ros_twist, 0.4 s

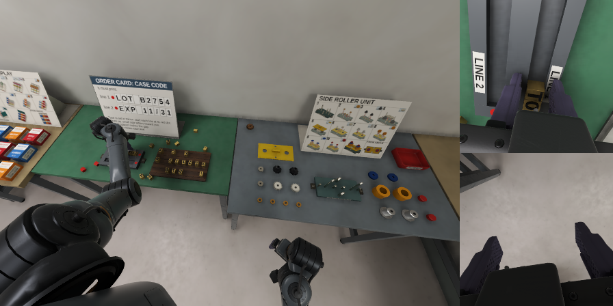R 350 -100 922, 0 0 -100, 0 -100 0, 94. L 203 767 897, 0 0 -100, 82 58 0, 37. Base. Head 42 59. Camera 211 46 1666, 39 35 -85, 67 -74 0

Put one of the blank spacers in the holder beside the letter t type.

right_twist: {linear: {x: 0.000, y: 0.000, z: 0.000}, angular: {x: 0.00, y: 0.00, z: 0.00}}
right_gripper: {position: 0.094}
left_twist: {linear: {x: 0.054, y: -0.036, z: 0.060}, angular: {x: 0.00, y: 0.00, z: 0.65}}
left_gripper: {position: 0.037}
cmd_vel: {linear: {x: 0.000, y: 0.000}, angular: {z: 0.000}}
head: {pan: 0.00, tilt: 0.00}
